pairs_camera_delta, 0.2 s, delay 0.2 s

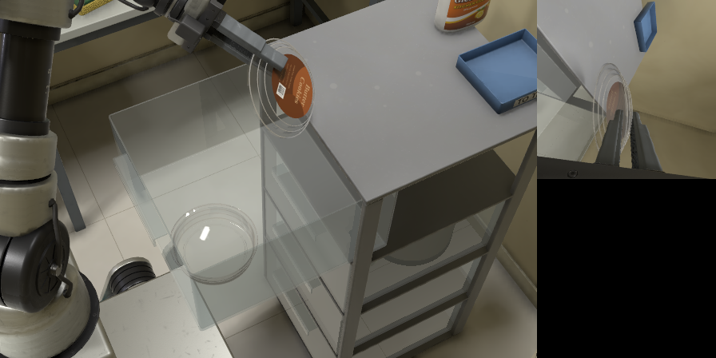R 11 -179 1241, 83 52 19, 43 -37 -82, 12. Camera 1269, -1 -58 -81

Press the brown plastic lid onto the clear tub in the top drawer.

position x=-34 y=+20 z=-17 rotation rx=+1.7 ry=+9.8 rz=+18.3 grip=-4
